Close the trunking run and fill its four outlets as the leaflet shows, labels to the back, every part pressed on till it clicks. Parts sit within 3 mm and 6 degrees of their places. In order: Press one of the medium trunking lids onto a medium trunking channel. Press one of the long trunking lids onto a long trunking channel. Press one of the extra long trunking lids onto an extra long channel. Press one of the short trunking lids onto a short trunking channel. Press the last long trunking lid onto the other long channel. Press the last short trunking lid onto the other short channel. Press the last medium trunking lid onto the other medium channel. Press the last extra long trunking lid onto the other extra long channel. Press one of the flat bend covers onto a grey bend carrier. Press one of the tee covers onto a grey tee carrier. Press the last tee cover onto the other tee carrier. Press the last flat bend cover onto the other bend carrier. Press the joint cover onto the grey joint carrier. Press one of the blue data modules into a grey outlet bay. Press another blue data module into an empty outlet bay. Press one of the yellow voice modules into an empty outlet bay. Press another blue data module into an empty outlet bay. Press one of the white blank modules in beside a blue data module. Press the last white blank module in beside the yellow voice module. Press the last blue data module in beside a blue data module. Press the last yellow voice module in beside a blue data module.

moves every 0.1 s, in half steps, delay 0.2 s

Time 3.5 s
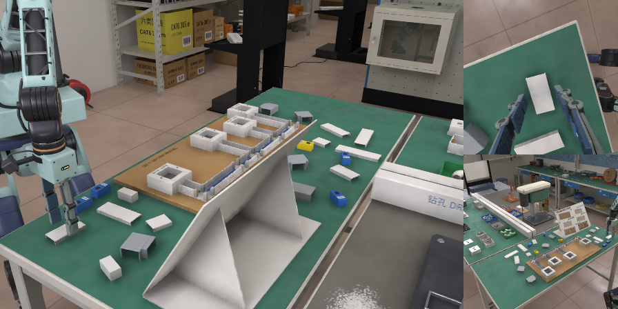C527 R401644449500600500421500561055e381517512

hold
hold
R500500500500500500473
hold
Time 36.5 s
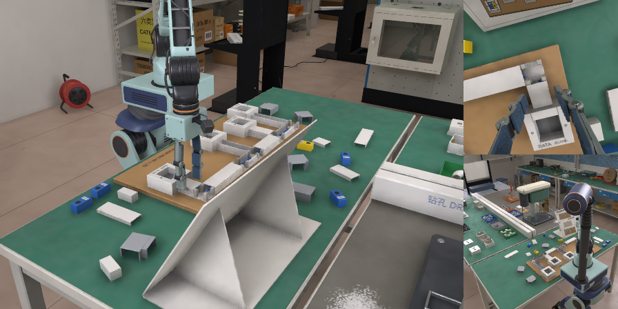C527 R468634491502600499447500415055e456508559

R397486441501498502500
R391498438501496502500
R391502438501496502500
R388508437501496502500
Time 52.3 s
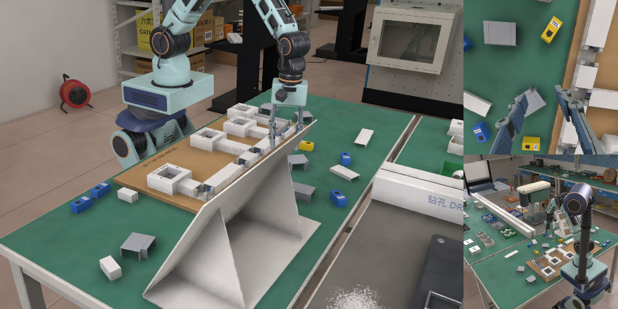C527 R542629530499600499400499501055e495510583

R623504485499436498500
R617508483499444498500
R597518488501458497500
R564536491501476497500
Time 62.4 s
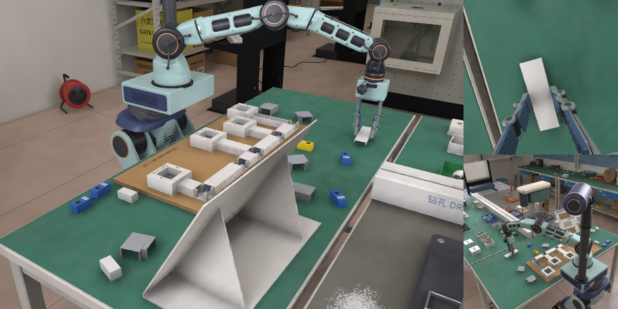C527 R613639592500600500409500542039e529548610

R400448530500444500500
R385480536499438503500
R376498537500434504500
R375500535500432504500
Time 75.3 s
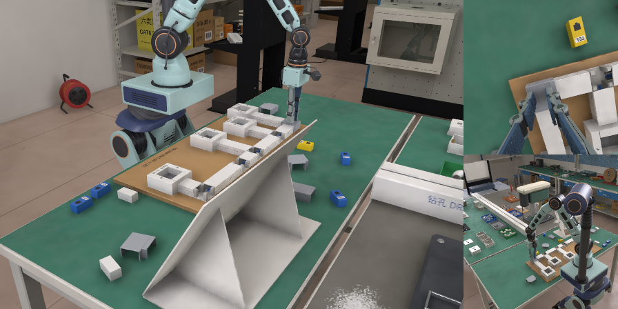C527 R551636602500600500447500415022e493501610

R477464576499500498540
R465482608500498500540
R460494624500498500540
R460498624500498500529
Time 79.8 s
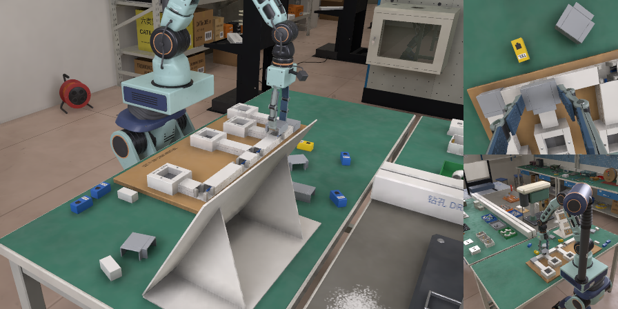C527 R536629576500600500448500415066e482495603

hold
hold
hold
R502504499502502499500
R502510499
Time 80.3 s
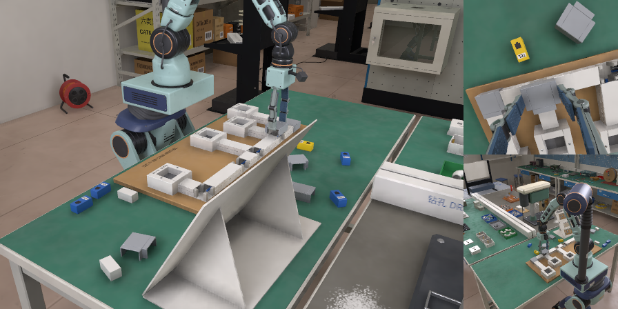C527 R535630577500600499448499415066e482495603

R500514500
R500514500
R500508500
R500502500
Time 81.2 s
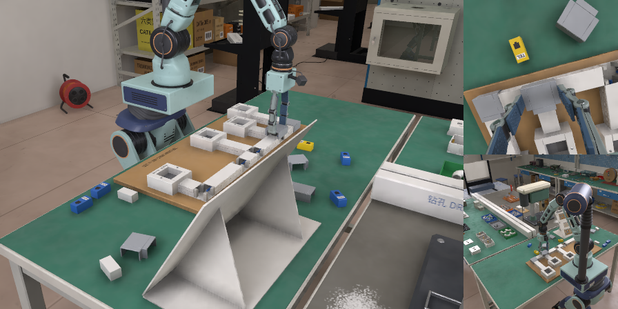C527 R536633577500600500447500415066e484497601

R500518500
R500510500
hold
hold
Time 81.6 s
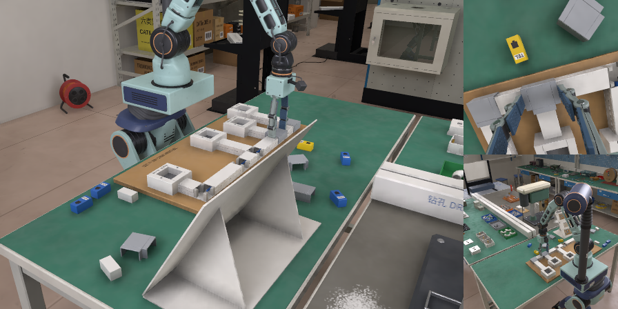C527 R536637577500600500447500415066e487498600

R500506500501500502510
hold
R500504500500500500500
hold
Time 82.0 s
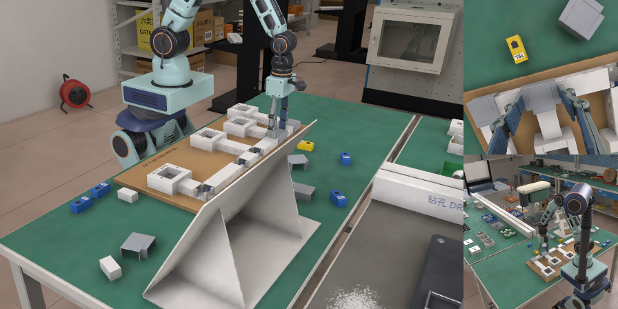C527 R536637577500600500447500415073e487498600

R500494500
R500482500
R500478500
hold
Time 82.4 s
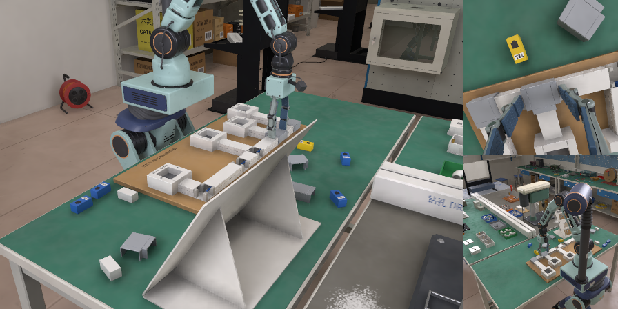C527 R536637577500600500447500415076e486497601

R500498500
hold
hold
R500500500500500500460
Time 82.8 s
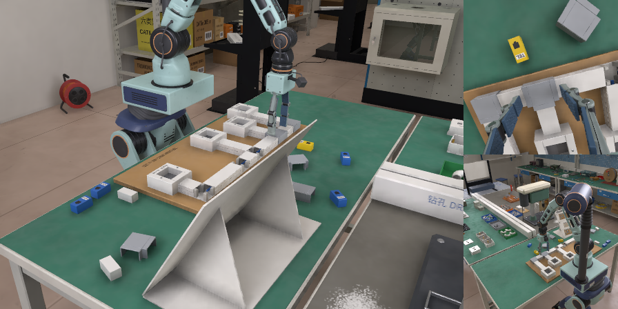C527 R536634577500600500447500415076e485497601

R500500500500500500460
R500500500500500500460
R500500500500500500460
R500500500500500500469
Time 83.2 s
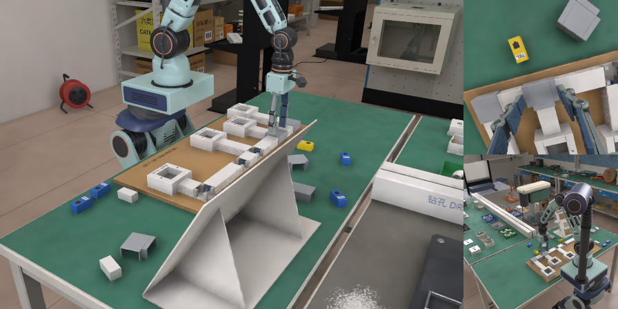C527 R536634577500600500447500415052e485497601

hold
hold
hold
R500504500
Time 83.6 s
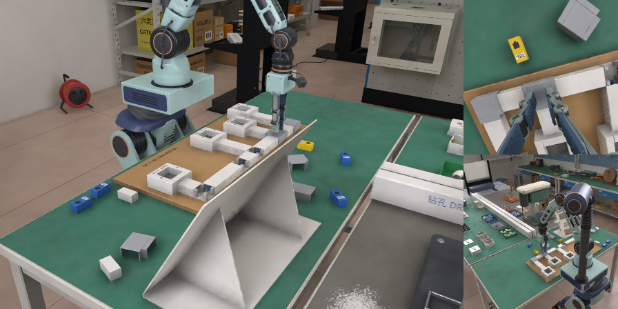C527 R536634577500600500447500415021e485497601

R501510497
R499518498
R500526500
R500526500
R500526500
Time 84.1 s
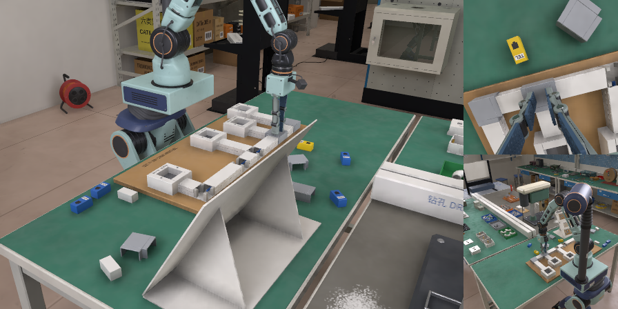C527 R536636576500600500447500415021e486498600

R500520500
R500510500
R500506500
hold
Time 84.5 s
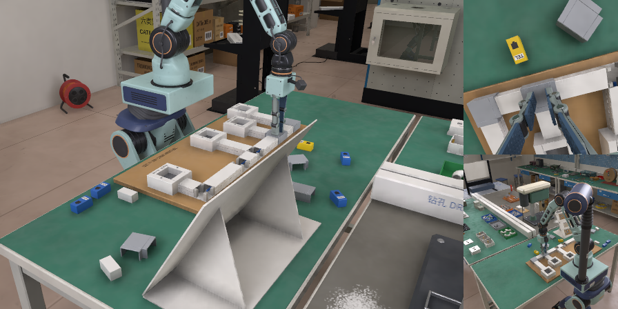C527 R536636576500600500447500415021e486498600

hold
R506480483500492500540
R513458458500482500540
R523460420500458500540
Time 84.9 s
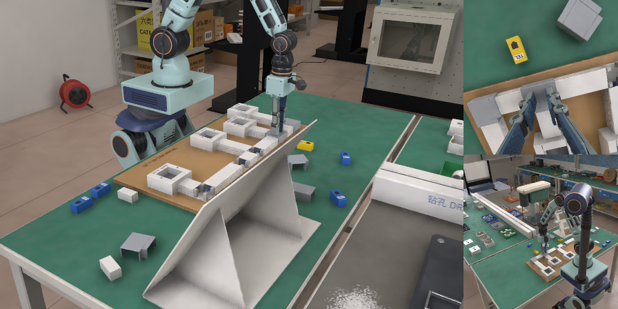C527 R536635575500600500449500414025e485498600

R531482390500436500537
R538496372500424500500
R534500379500426500500
R527506402500442500500
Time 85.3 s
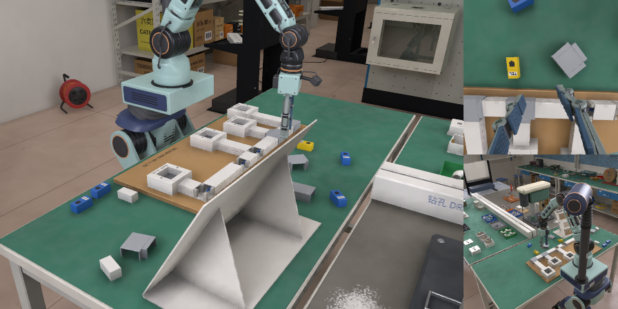C527 R542629553500600500489500401072e486502589

R520514426499462498500
R511510464499484498500
hold
R501500502
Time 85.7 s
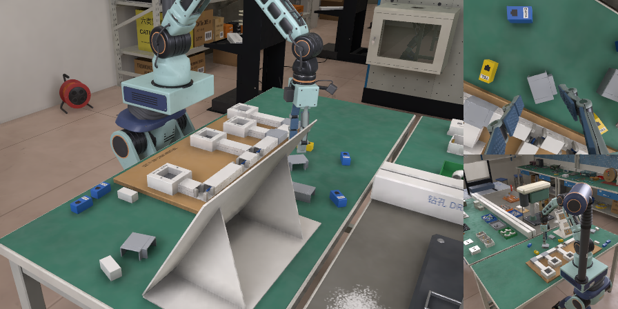C527 R547631537500600501519501402072e489509577

hold
R500504500
R500526500
R500548500
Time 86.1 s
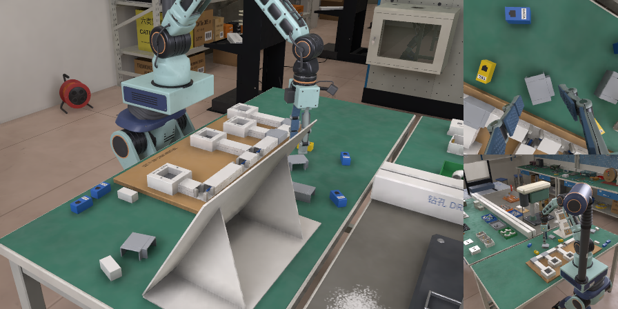C527 R547631537500600500519500402072e489509578

R500552500
R500538500
R500518500
hold
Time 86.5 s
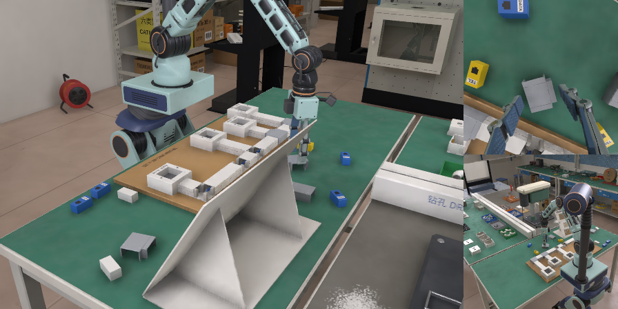C527 R547641537500600500519500402072e492513575

hold
hold
R500500500500500500473
hold
hold
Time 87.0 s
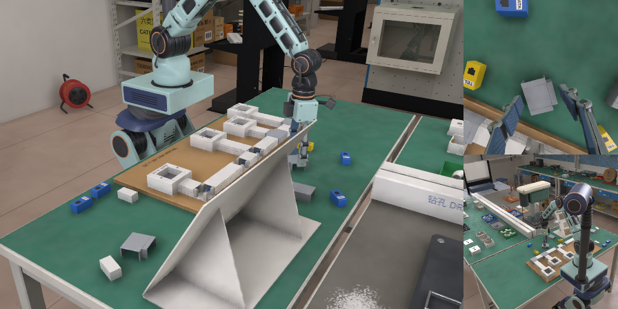C527 R547642537500600500519500402072e493513575

hold
hold
hold
R500484500500506500500
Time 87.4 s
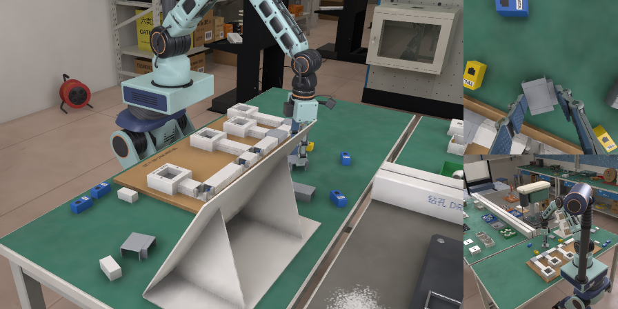C527 R547642537500600500519500402056e493513575

R497456499500516500500
R492440502500536500500
R484444504500558500500
R478456506500574500500
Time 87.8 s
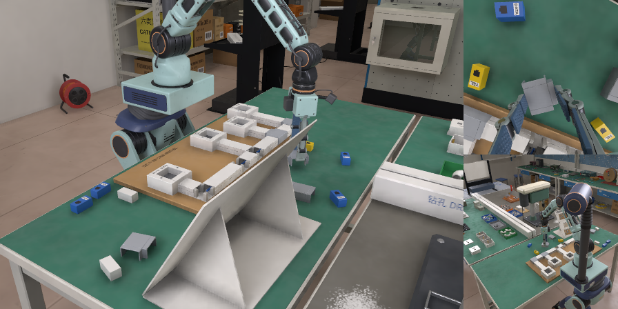C527 R546634537500600500505500400055e490509578

R472466507501578502500
R467474507501576502500
R464482509501576502500
R464488509498578501500
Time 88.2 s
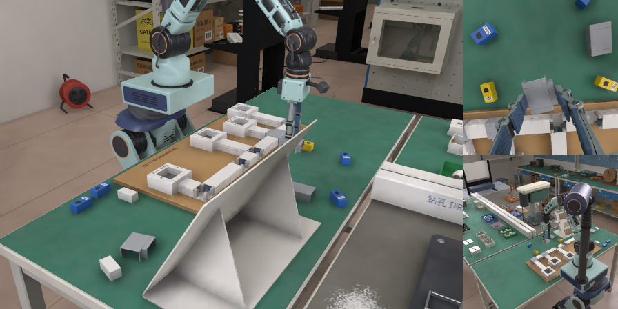C527 R540626539500600500450500413055e487503585

R463494507498580501500
R461498508501578502500
R461500508501576502500
R460500511501576502500
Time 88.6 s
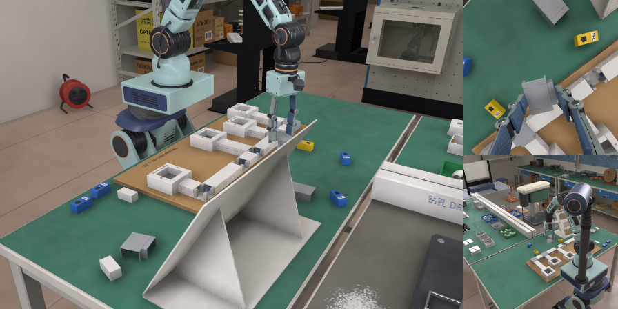C527 R532624541500600500410500456055e484499591

R459500509500578500500
R455504510498578501500
R453506511501576502500
R456514511501568502500
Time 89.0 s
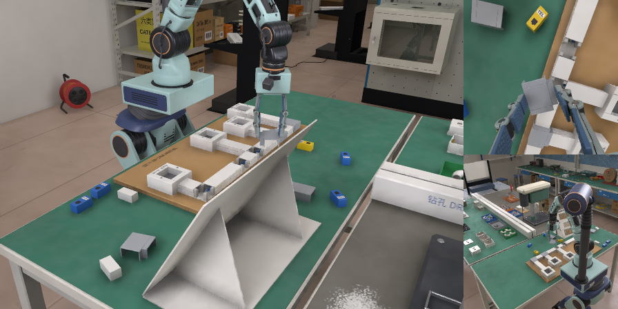C527 R523624543500600500401500513055e482497595

R462524510500554500500
R476526507498534501500
R490516503
R497508499
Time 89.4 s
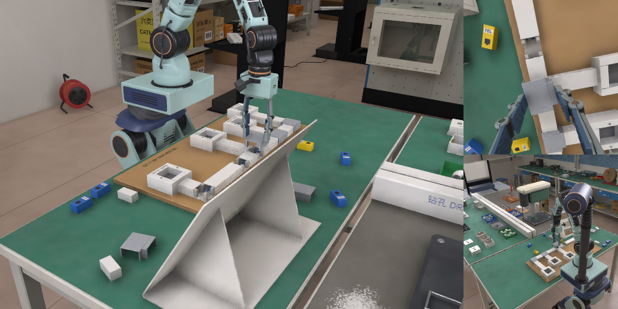C527 R515629545500600500414500551055e481496597

R500504500500500500500
R500502500
hold
hold
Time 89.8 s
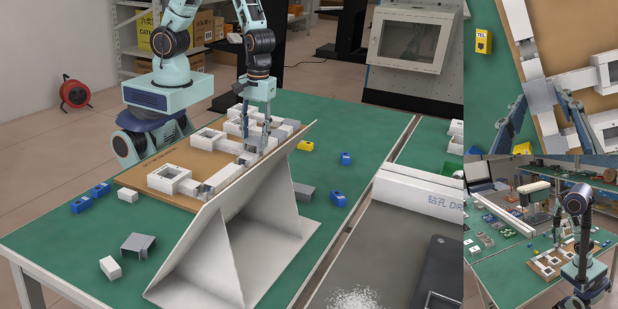C527 R515630545500600500415500552055e482497597

R500504500
R497508499
R497512499500502500500
R500512500
R501508502
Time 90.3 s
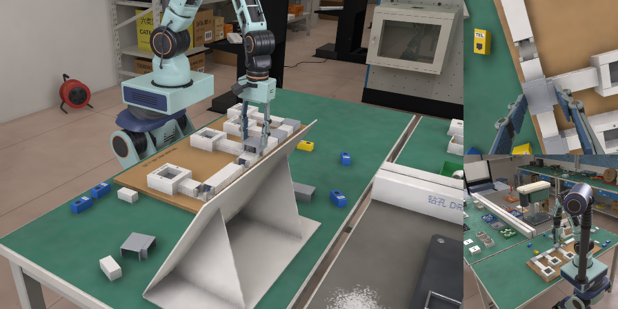C527 R514631545500600500415500553055e483497596

R500504500
hold
R500500500
R500500500
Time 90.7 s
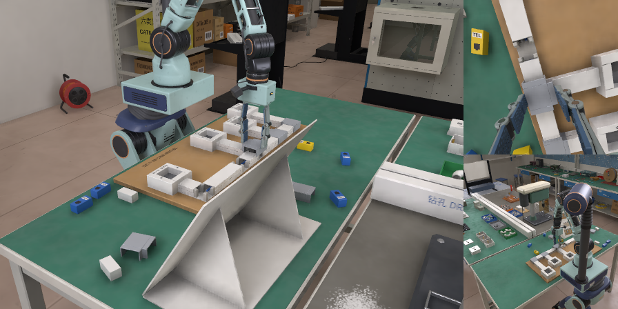C527 R514633545500600500415500553055e484498596

R500510500
R500522500
R500524500
R500518500
R500510500499500498500
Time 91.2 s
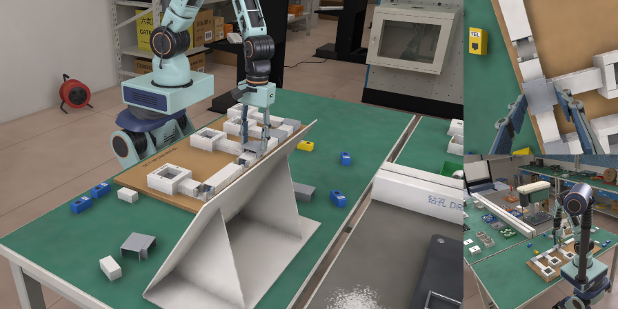C527 R514636545500600500415500553055e486499594

hold
hold
R500504500500500500510
R500504500500500500509
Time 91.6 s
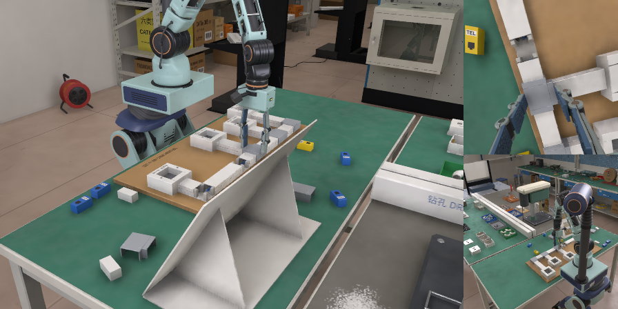C527 R514637545500600500415500553055e486500594

hold
hold
R498500501
R500488500
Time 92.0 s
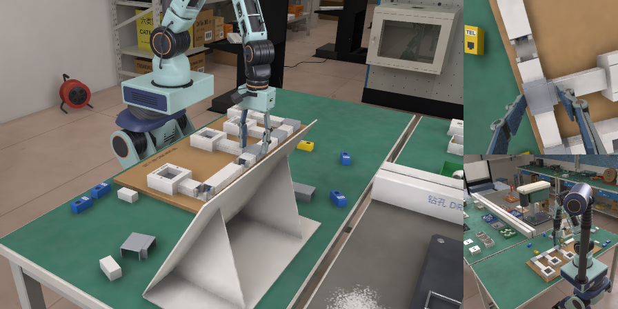C527 R514637545500600500415500553064e486500593

R500478500
R502482499
hold
hold
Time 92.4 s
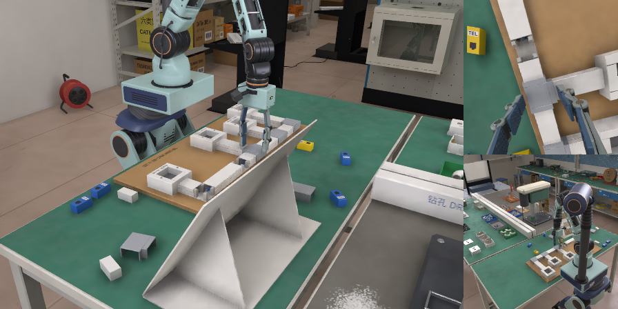C527 R514634545500600500415500553065e484498595

hold
R500500500500500500460
R500500500500500500460
R500500500500500500460
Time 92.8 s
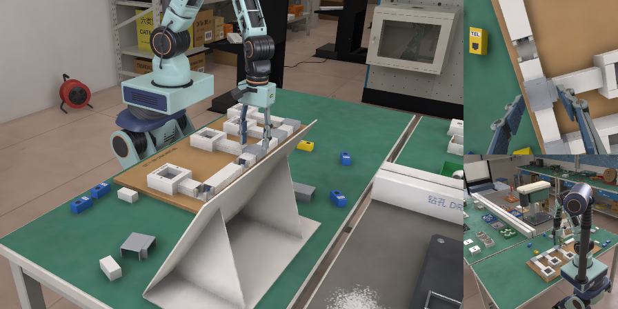C527 R514634545500600500415500553065e484498595

R500500500500500500466
hold
hold
hold
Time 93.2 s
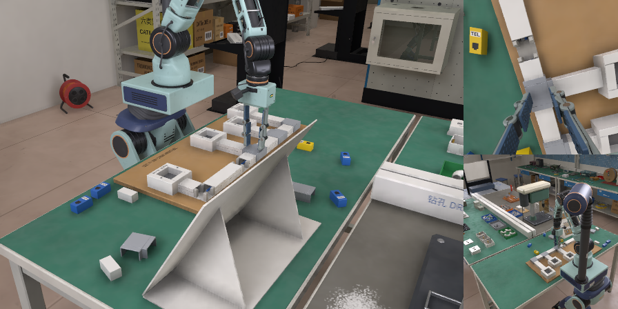C527 R514634545500600500415500553023e484498595

R503506498
R505514497
R505522497
R502526499
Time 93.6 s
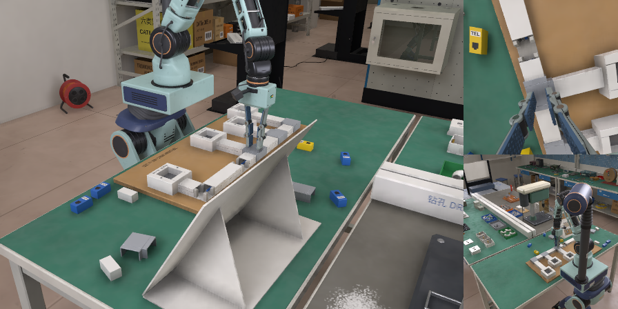C527 R515636544500600500415500553022e486499594

R500526500
hold
R502514499
R502506499
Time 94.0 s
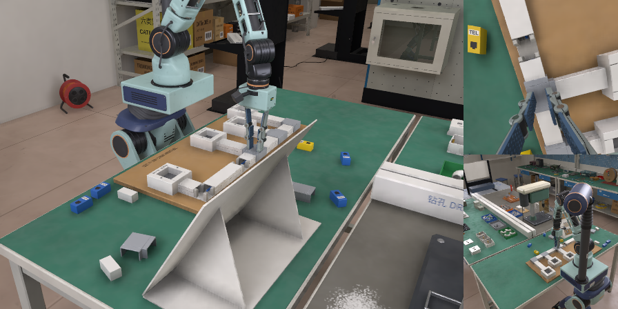C527 R515636544500600500415500553022e486500593

R502504499
hold
hold
R494480490500502500540
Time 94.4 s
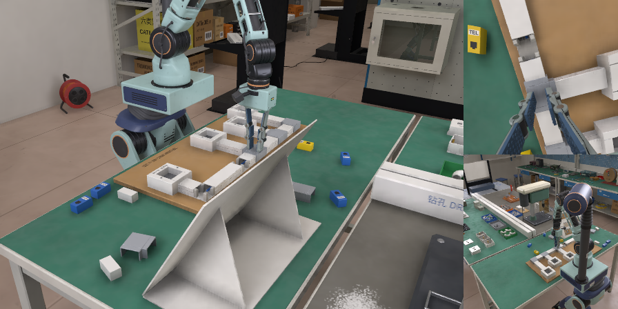C527 R515636544500600500415500553022e486500594

R482460473500510500540
R462462441499526498540
R444480414500542500538
R433494400502556499500
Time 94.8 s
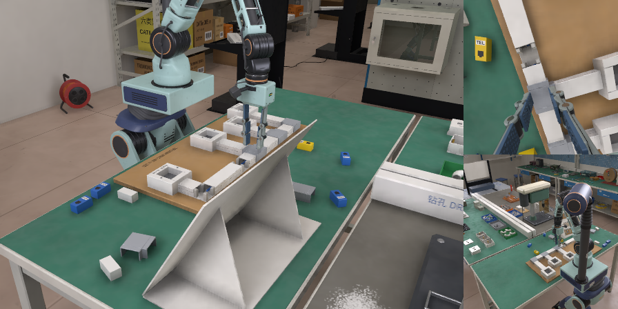C527 R511630538500600499420501561047e483498593

R431498396500564500500
R432500398500568500500
R435502399498570501500
R432502398498570501500
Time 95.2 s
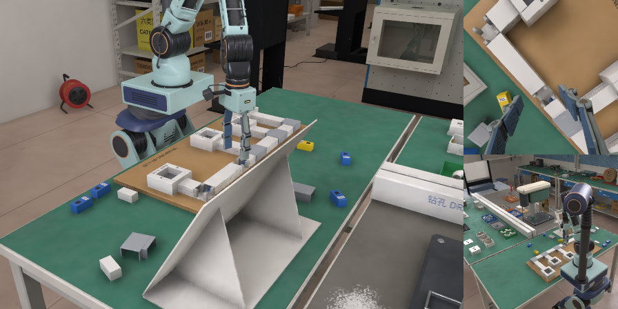C527 R496629516501600501456500590072e484503582

R432500398498568501500
R432500398498562501500
R434502402498554501500
R446502418498540501500
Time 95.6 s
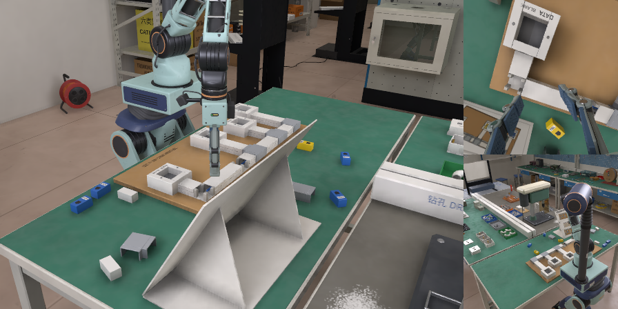C527 R482629494500600500505500600072e485513568

R462500441498526501500
R480500470497514499500
R494500490
R500500500
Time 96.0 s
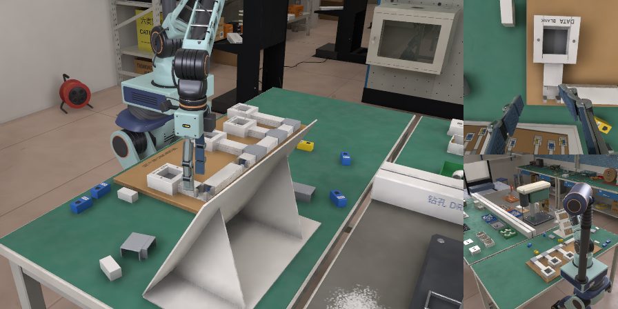C527 R473629480500600501527499596072e483520558

hold
hold
B500497500
B500492500
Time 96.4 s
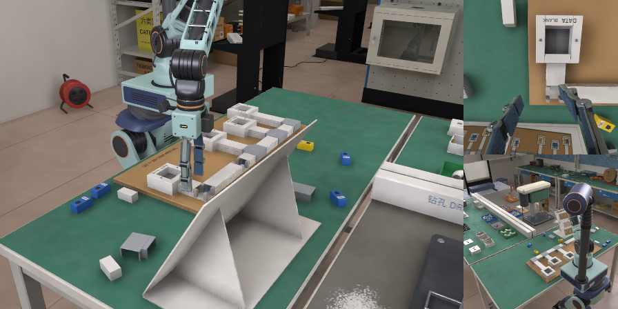C527 R473629480500600500527500596072e483520559

B500487500
B500482500
B501477500
B501473500
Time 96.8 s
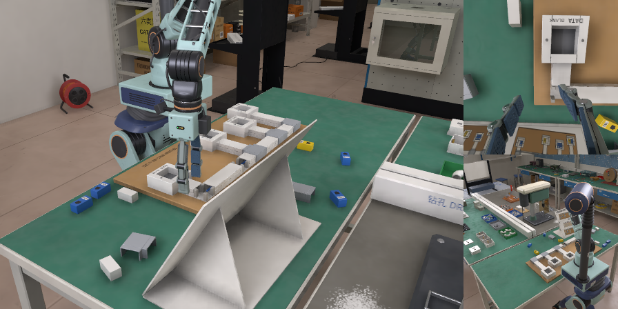C527 R470629476500600499527500596072e480520554

B500470500
B500468500
B501465500
B501464500
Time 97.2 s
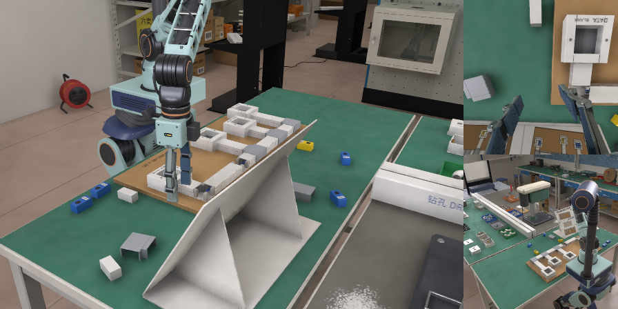C527 R464629465500600499527500596072e474520543

B501463500
B500464499
B500465499
B501467500
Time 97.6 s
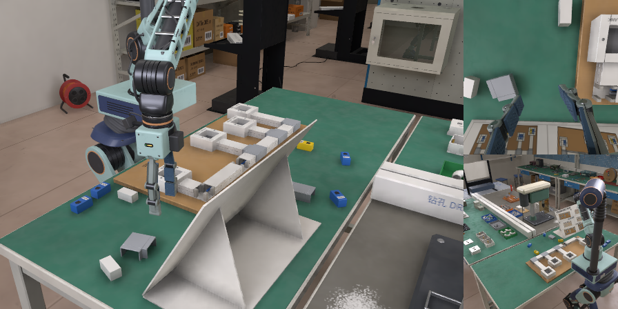C527 R456629451500600500527500596072e466520530

B501470500
B501474500
B500478500
B500482500
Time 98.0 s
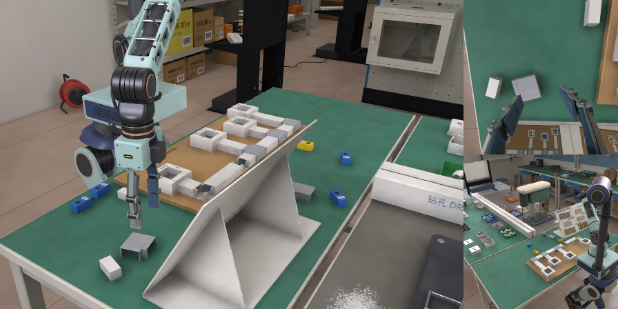C527 R449629440500600500527500596072e459520518

B500486500
B500492500
hold
hold
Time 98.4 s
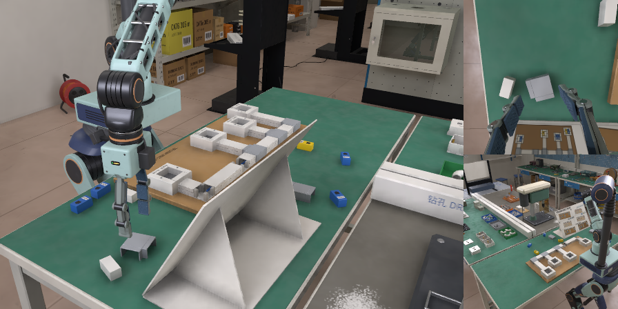C527 R446629434500600500527500596072e456520513

hold
hold
hold
Re487494498
Re469484495
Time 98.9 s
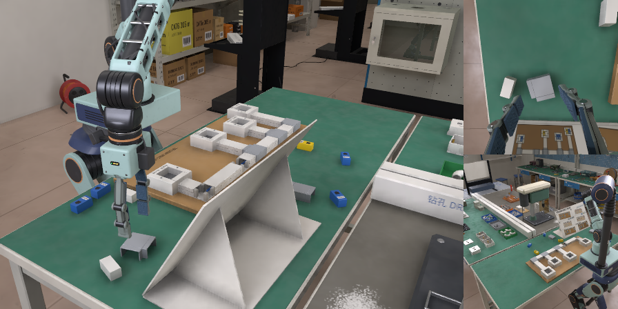C527 R446629435500600500527500596072e456520513

Re457480493
Re455482494
Re455484494
Re457486493
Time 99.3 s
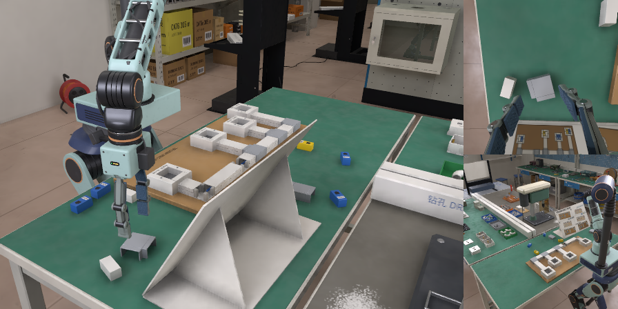C527 R446630435500600500527500596072e448516512

Re456488491
Re457492493
hold
hold
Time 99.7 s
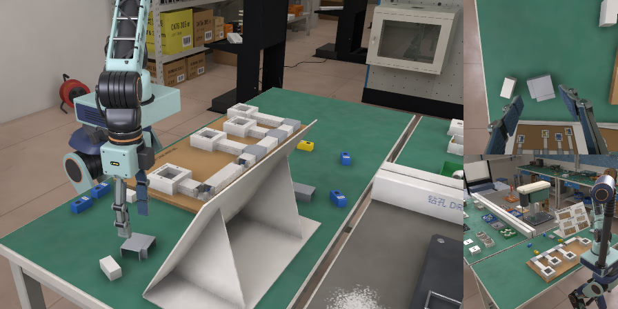C527 R446629435500600500527500596072e438514510

hold
R503532501e497512486
R503562501
R501562502
